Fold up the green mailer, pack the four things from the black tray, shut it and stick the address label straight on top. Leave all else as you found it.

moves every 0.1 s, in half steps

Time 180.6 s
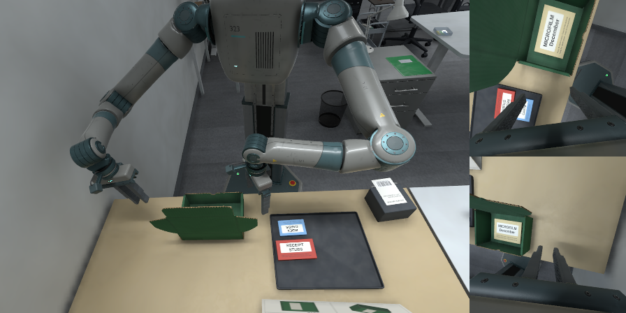C547 R400678366521598499402521504028e371627449 L507691370499600499460501592115e588617358

L639512492502446499500
L609516481502438499500
L580518473502428499500
L558518464502422499500
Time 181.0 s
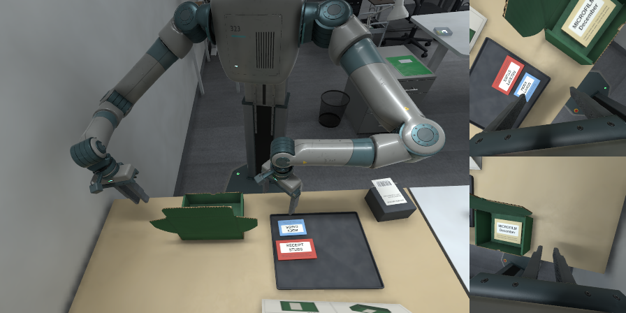C547 R400678366521598499402521504028e371627449 L524693366499600500431500572115e608617364

L547520460502420499500
L542522454499420498500
L541524452499420498500
L540526451499420498500
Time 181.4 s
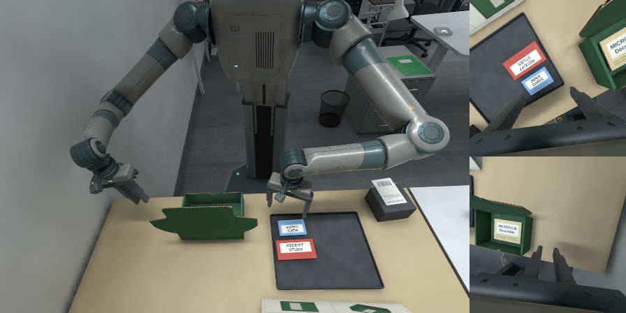C547 R400678366521598499402521504028e371627449 L531697359500600500406500534115e614619368

L536524452498424501500e522508516
L530520462498438501500
L522512473498456501500
L512506485500474500500
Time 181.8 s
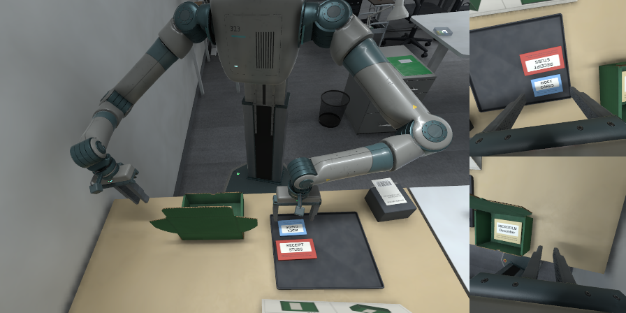C547 R400678366520598499402521504028e371627449 L536700353500600500400500502115e618620370

hold
L502500499
hold
hold
L501530502498500501503
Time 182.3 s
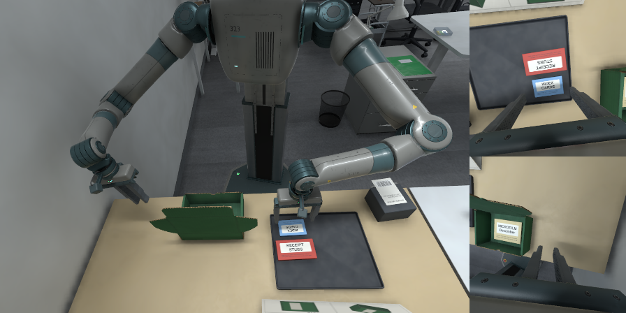C547 R400678366521598499402521504028e371627449 L536701352500600500400500498115e618621371

L501560502
L501578502500500500495
L501576502
L501564502
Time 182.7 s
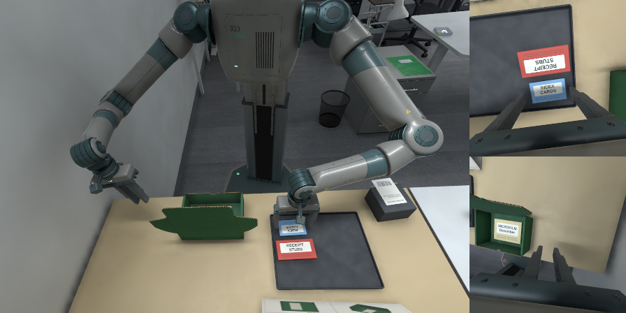C547 R400678366520598499402520504028e371627449 L536712352500600501400500498113e616626372

L499552503
L501534502
hold
hold
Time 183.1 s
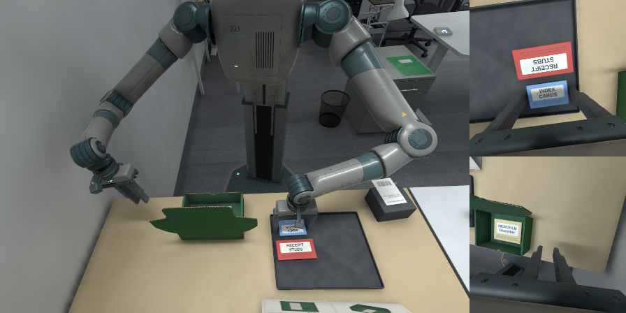C547 R400678366520598499402521504028e371627449 L536718352500600500400500498113e615629374

hold
hold
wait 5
L501498502500500500460
L501498502500500500460
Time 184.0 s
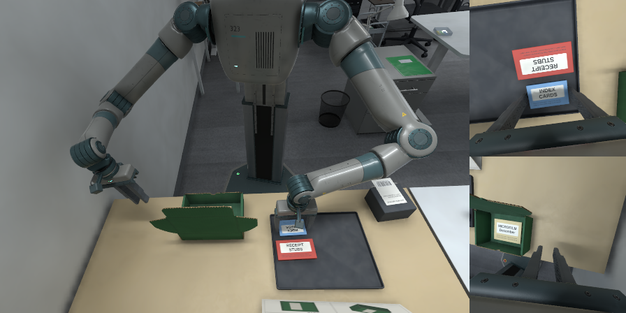C547 R400678366521598499402521504028e371627449 L536718352500600500400500498099e615629374

L501498502500500500460
L501498502500500500490
L501498502500500500490
L501498502500500500490
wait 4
L501466502
L498432505
L486396521e504460478
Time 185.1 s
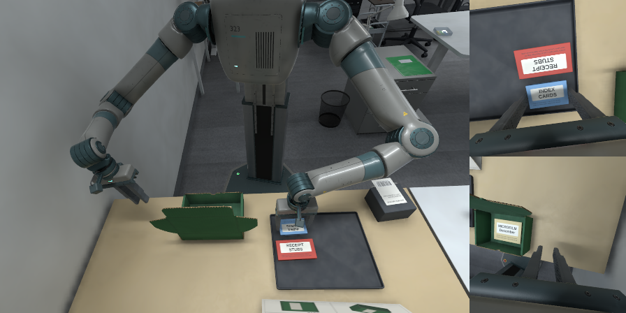C547 R400678366521598499402521504028e371627449 L536714352500600500400500498099e616627373

L469378545500502500500e492460471
L448380574500504500500e470472468
L427392591500506500500e442488464
L398416583e406504460
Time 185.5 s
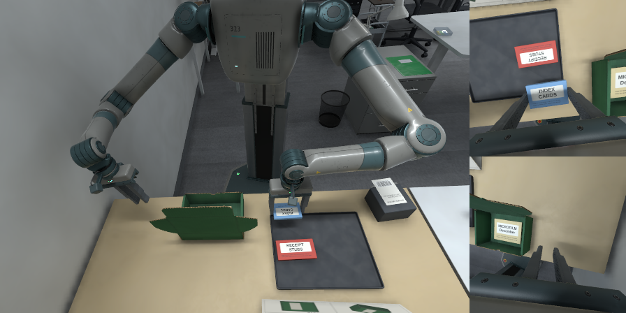C547 R400678366520598499402520504028e371628449 L529696361500600499400500500099e613622369

L375440563502504499500e371514458
L353464534e345518460
L342480510e334516465
L335490496500502500500
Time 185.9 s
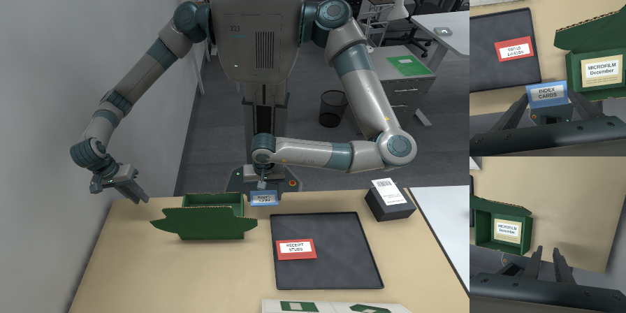C547 R400678366520598499402520504028e371627449 L507688368501600501400501501099e591625362

L332494491
L334496490
L335500489497502504500
L342516488
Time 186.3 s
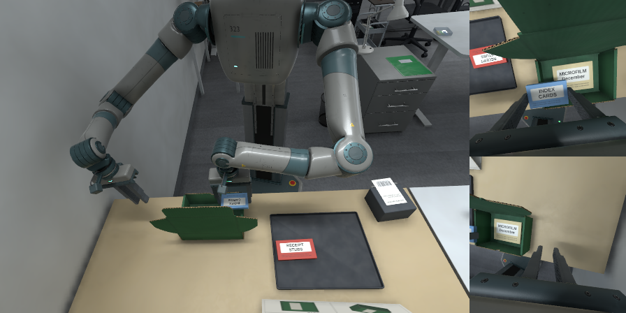C547 R400678366520598499402521504028e371628449 L480688367501600501400501502099e564626361

L355538488497502504500e358502525
L396576490e397518532
L442606491e438534536
L479608493
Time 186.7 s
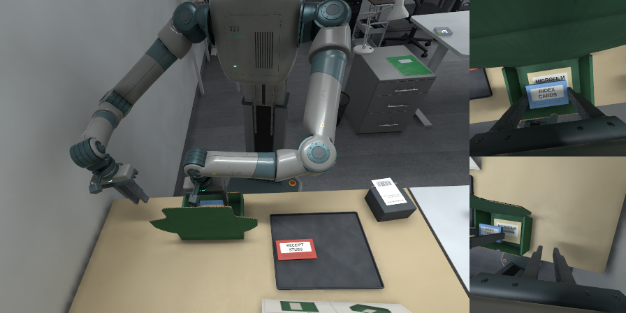C547 R399678366521598499402521504028e371627449 L460698365501600501400501503099e545628365

L496590496
L503568496
L503552501
L503532501
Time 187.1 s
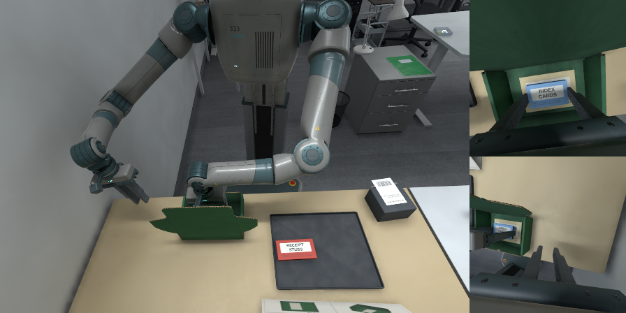C547 R400678366520598499402521504028e371627449 L459711364500600500400500503099e544633369

hold
hold
L503500501500500500500
hold
hold
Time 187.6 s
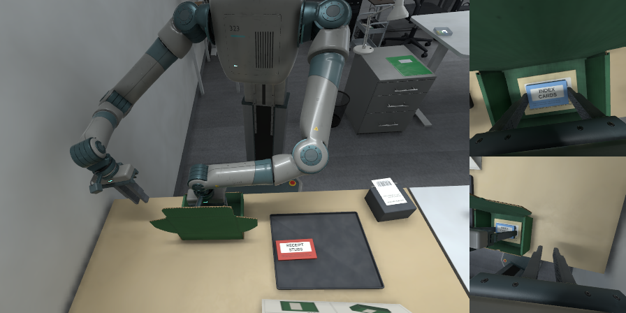C547 R400678366521598499402521504028e371627449 L459713364500600500400500503099e544634370

L503500501500500500514
L503494501500500500511
L504466503
L505430506
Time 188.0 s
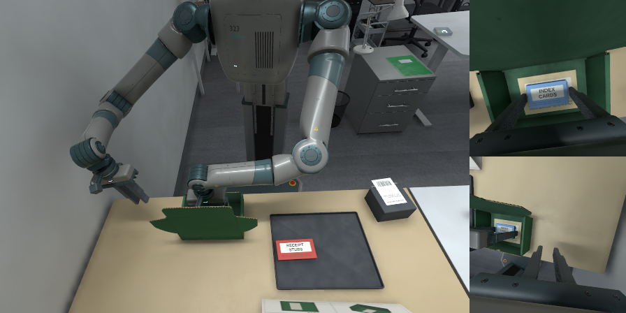C547 R400678366521598499402521504028e371627449 L459712364500600500400500503110e544634369

L518392509498502501500e519456466
L539376514500506500500e536448457
L581394515500518500500
L624430518502530499500
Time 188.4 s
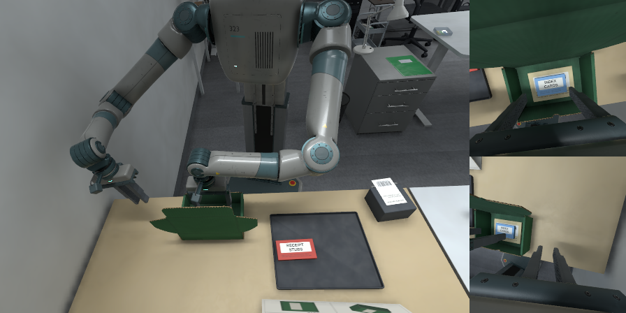C547 R399678366521598499402521504028e371628449 L464695366499600499400499506110e550627363

L655464518502538499500
L668484518502542499500
L673494518501542497500e662482492
L674498517501542497500e664474500
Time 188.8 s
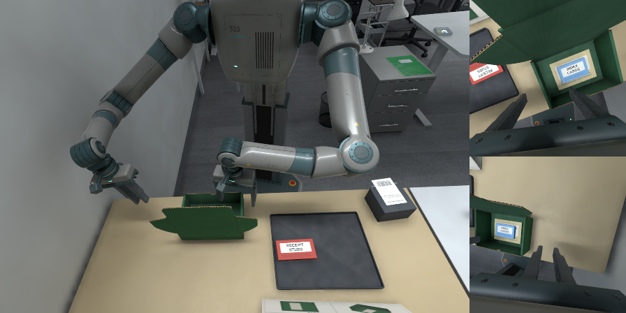C547 R400678366521598499402521504028e371628449 L489690368499600499404499528110e574625360

L674500513501542497500e666468508
L670502504502546499500e664464518
L649508481502556499500e642458520
L621514455502566499500e614454517
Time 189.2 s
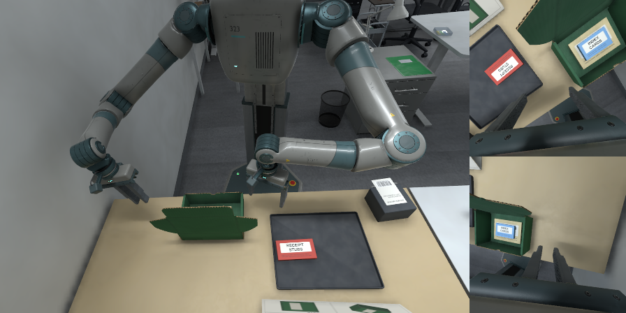C547 R400678366521598499402521504028e371628449 L515691368499600499414500551110e600619362

L587520425501576497500e575454507
L565524402499580498500e547456501
L550526390499584498500
L545528385500584500500
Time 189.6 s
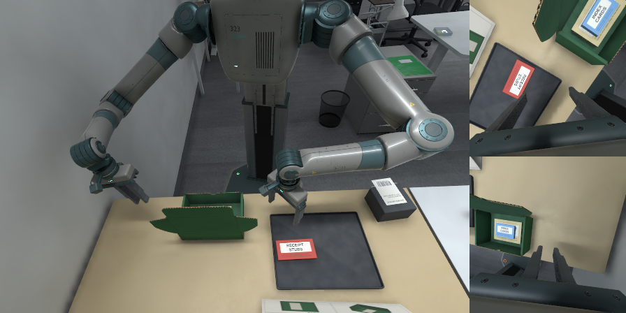C547 R400678366521598499402521504028e371627449 L528695355500600500444500583110e611612363

L541528385500584500500
L540526388498580501500
L534520407498566501500
L526514431498550501500
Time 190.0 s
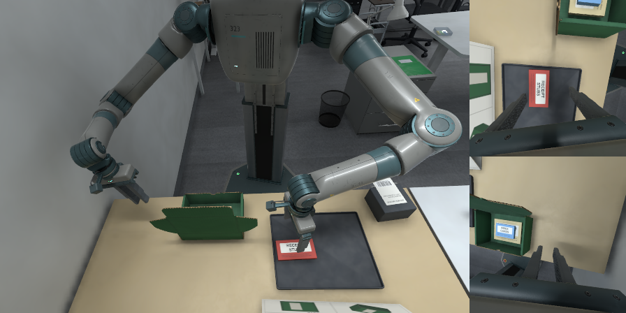C547 R400678366520598499402520504028e371627449 L534699337500600501484499599110e612608362

L516506461497530499500
L507502483497516499500
hold
hold
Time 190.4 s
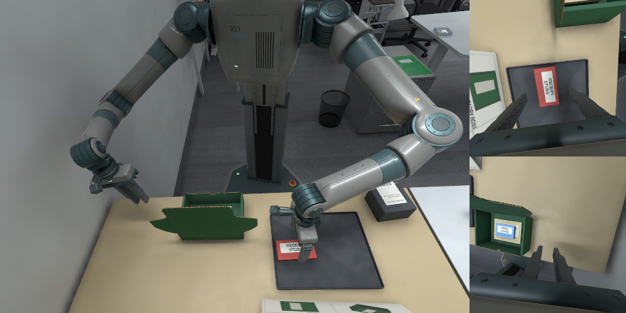C547 R400678366520598499402521504028e371627449 L535700332500600500498500600110e611608361

hold
hold
L503530501500500500475
L503560501
L504578503
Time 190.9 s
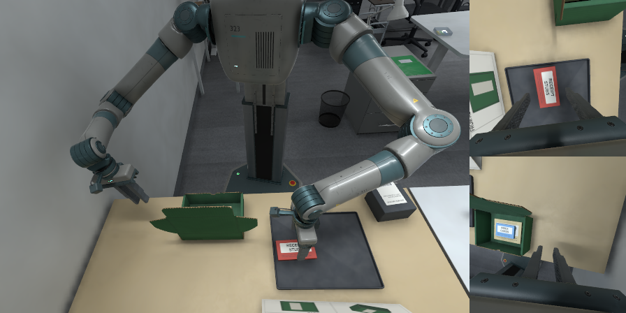C547 R400678366520598499402521504028e371627449 L536704332500600500498500600085e611610362

L503576501e480534505
L504564503
L503552501
L501534502
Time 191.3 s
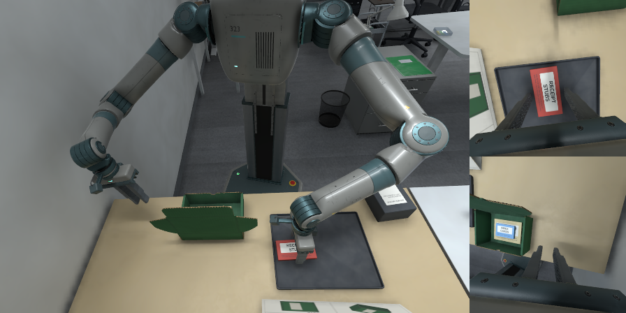C547 R400678366520598499402521504028e371628449 L536716332500600500498500600085e608615363

hold
hold
hold
hold
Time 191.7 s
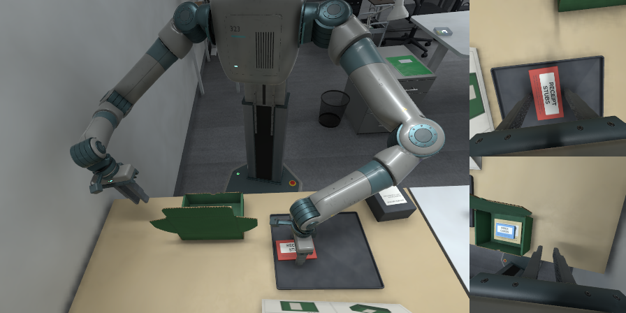C547 R400678366521598499402521504028e371628449 L536718331500600500498500600085e607616363

L501498502500500500460
L501498502500500500460
L501498502500500500460
L501498502500500500490
L501498502500500500490
L501498502500500500490
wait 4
L501466502
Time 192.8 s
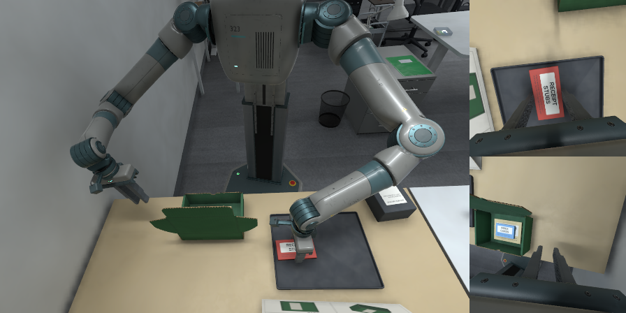C547 R400678366521598499402521504028e371628449 L536718331500600500498500600069e607616363

L499434507
L490402530
L480390562500502500500
L467400599
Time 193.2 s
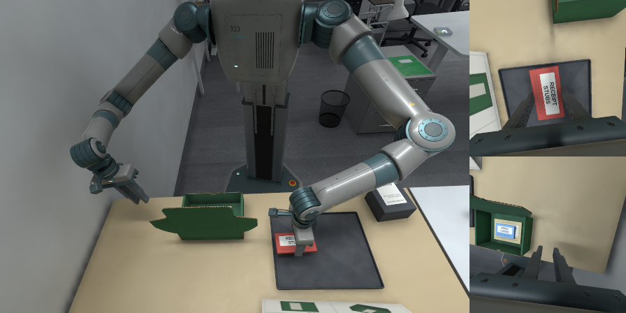C547 R400678366521598499402521504028e371628449 L534706335500600500498500600069e611611362

L458418626500504500500e501478493
L453432642
L446440646503504501500
L425448632
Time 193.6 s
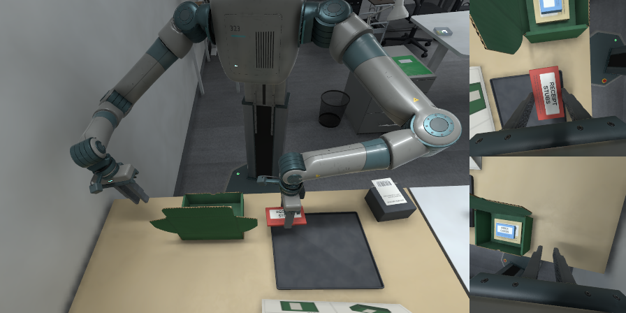C547 R400678366521598499402521504028e371627449 L527693355500600499500501600069e610608361

L401458606
L373472564502502499500
L352484526e346514466
L339492501500502500500
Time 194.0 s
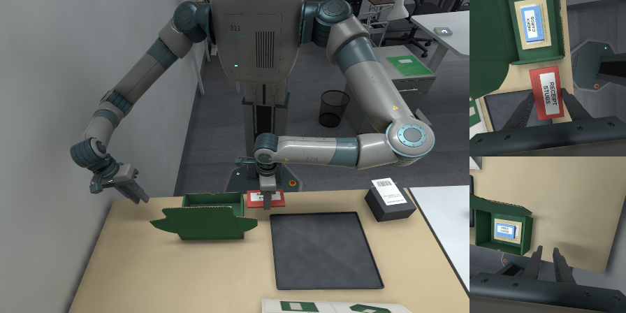C547 R400678366520598499402520504028e371627449 L509688368500600500501500600069e592611356

L334496490
L334496487499502503500
L335498485499502503500
L337506484
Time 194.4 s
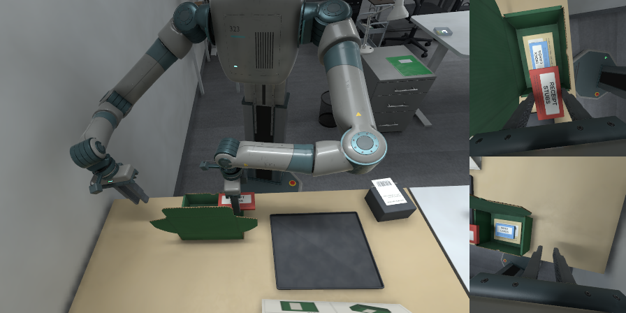C547 R400678366521598499402521504028e371627449 L482688366501600501502499600069e566612354

L346520484
L384558487e382524533
L428592490
L467600492
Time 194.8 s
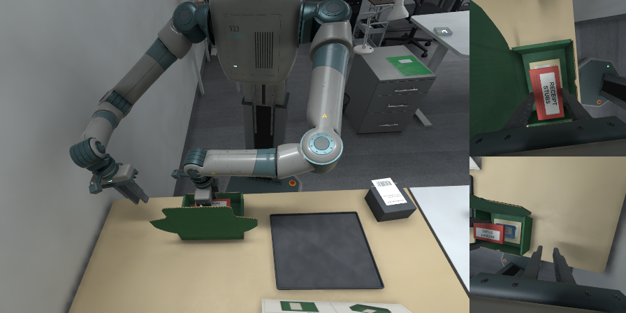C547 R399678366521598499402521504028e371627449 L461696363501600501502499600069e545616359

L491586496
L501564497
L504550500
L503530501
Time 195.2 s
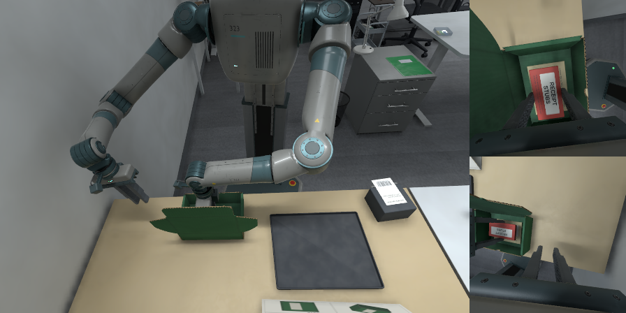C547 R400678366520598499402521504028e371627449 L459708363500600500502500600069e543622363

L503516501
hold
hold
hold
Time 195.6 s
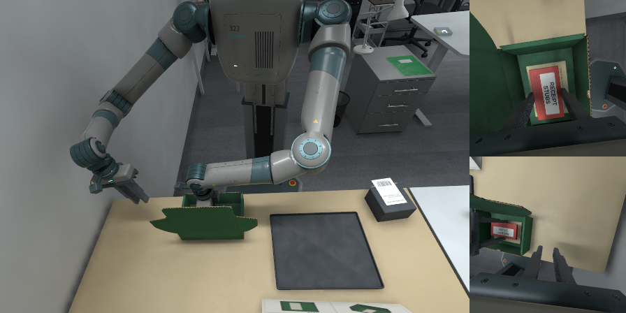C547 R400678366521598499402521504028e371627449 L459710363500600500502500600069e542623363

L503500501500502500514
L503494501500502500511
L502470504
L502438508
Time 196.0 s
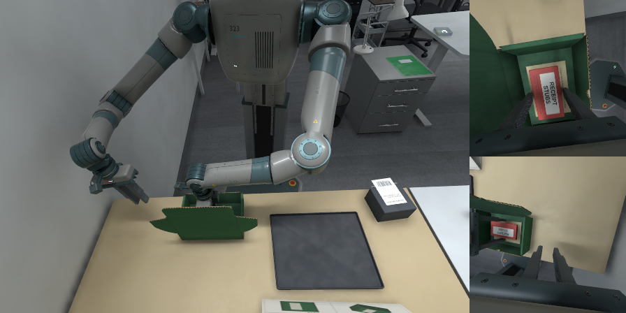C547 R400678366521598499402521504028e371627449 L459709363500600500503500600080e542622363

L504402516
L503382523e505440470
L505386527
L504406525
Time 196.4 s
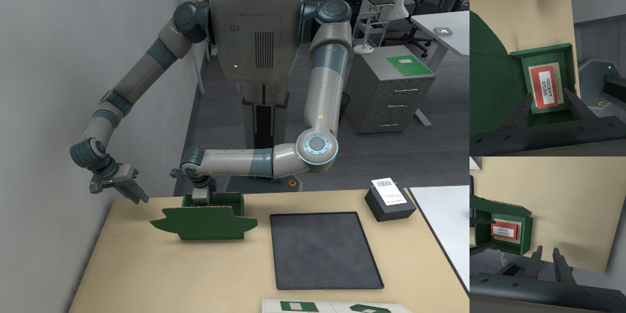C547 R400678366521598499402521504028e371627449 L459693365500600500503500600080e544614359

L505440518
hold
hold
hold
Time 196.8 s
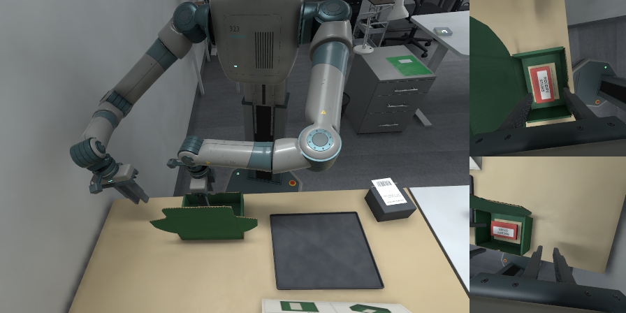C547 R400678366521598499402521504028e371627449 L460686367500600500503500600080e544611357

hold
hold
R505496493501500497472 L502466499500500500460
R510494479 L501432493500500500460
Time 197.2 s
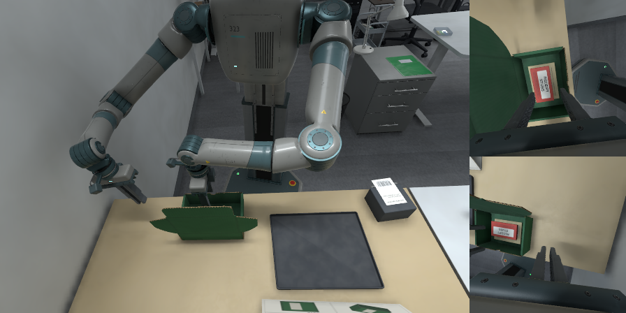C547 R400678366521598499402521504000e371627449 L460683367500600500503500600050e544610357

R514490466500500496500 L500390482500500500460
R518488455500500496500 L501364470500500500460
R520486443499500494500 L501352453
R523484435498500492500 L502352434
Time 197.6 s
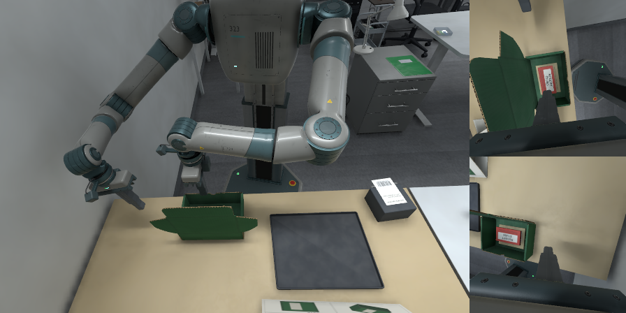C547 R402677358525597500403525504000e374627443 L459662362500600500503500600000e544600354

R525484429498498492500 L502358416
R526484431498498492500 L501366408e494408488
R522484437499500494500 L499394409
R519486448499500494500 L501428417
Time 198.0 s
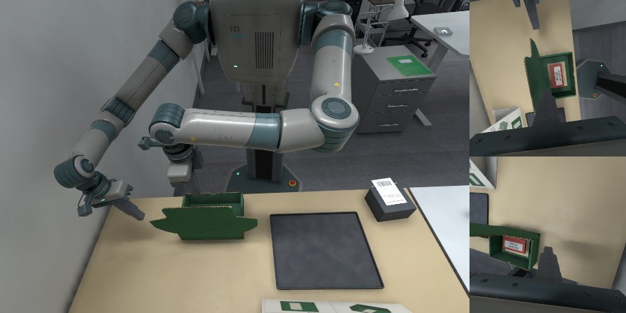C547 R406674347529596500404529503000e379625432 L459643347500600501503499600000e543586351

R515488459 L502474432
R512492471 L502504445498500501500
R507494483 L503516465
hold
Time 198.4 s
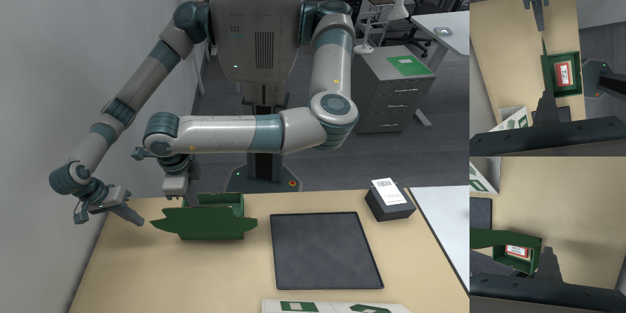C547 R407674342531595499405531503000e383623427 L459643338500600501503499600000e542583351

hold
hold
hold
hold
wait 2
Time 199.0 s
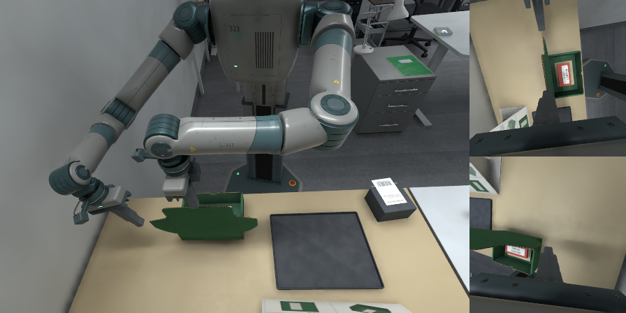C547 R407673342530595499405530503000e383623427 L459643338500600500503500600000e543584351

R505496502
hold
hold
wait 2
L505506502
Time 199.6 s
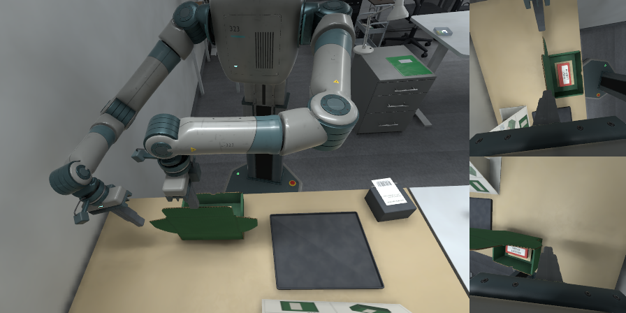C547 R407673342530595499405530503000e383623427 L459643338500600500503500600000e543584351

L505514506
L507518523
L506514544
L505512563
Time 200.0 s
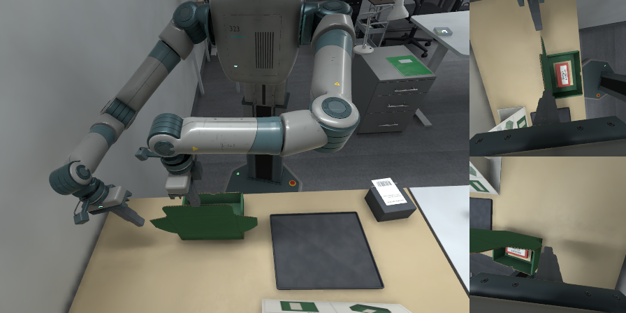C547 R407673342530595499405530503000e383623427 L459645342500600500503500600000e543585351

L506516573
L506522578
L507528575e499522503
L506530564
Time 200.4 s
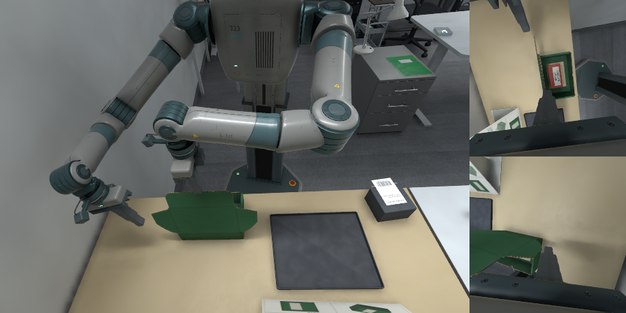C547 R407673342530595499405530503000e383623426 L459646353500600499503501600000e544587351

L505532554
L505536540
L505544531
L504554521
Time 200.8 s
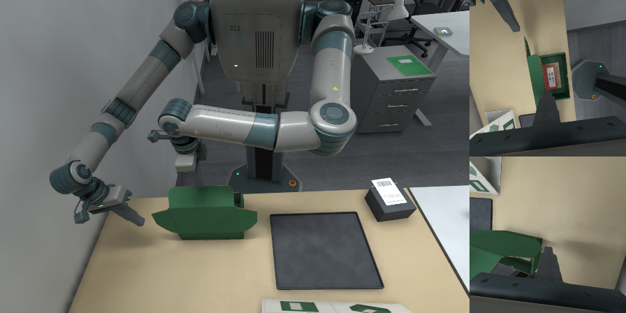C547 R407673342530595499405530503000e383623426 L459651360500600499503501600000e544590352

L504562516
L504562512
L504562512
L504560507
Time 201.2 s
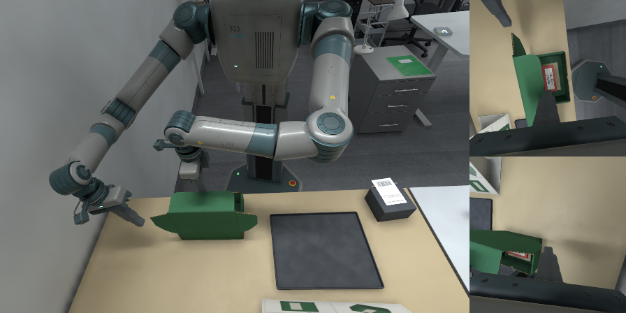C547 R407673342530595499405530503000e383623426 L460660362500600500503500600000e544596353

L504556500
L504552489
L503546480
L502542472
